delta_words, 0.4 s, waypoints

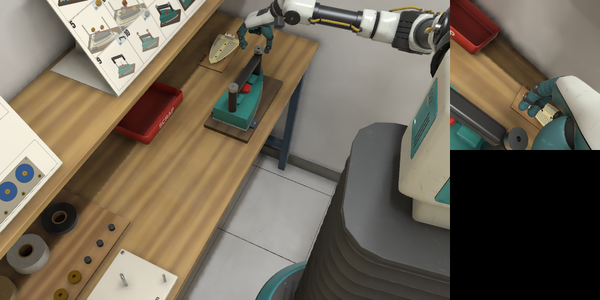R 100 860 1062, 1 100 0, -93 0 37, 56, tips 15 11 125, 24 82 126, 6 82 125, -10 40 66, -21 39 59. Base. Camera 1035, 1 79 61, 100 -1 0

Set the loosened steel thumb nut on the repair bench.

R right 7 near 3 close 31t500512500i500483500m500483500r500500500l500500500 B500500500
